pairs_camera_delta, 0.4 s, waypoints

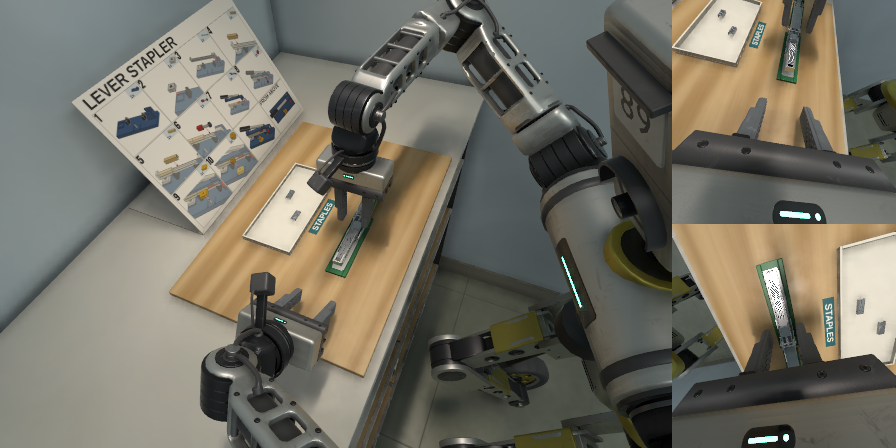R 31 -14 703, 2 69 73, -91 -29 30, 33. L -36 122 627, 37 -23 90, 91 28 -30, 48. Base. Camera 607, -6 -63 -78

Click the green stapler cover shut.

R: position x=+39 y=-68 z=+56 rotation rx=-17.9 ry=-5.3 rz=+5.2 grip=+9 | L: position x=+0 y=-1 z=+0 rotation rx=-0.1 ry=+0.0 rz=+0.0 | base forward=+0 left=+0 turn_left=+0.0
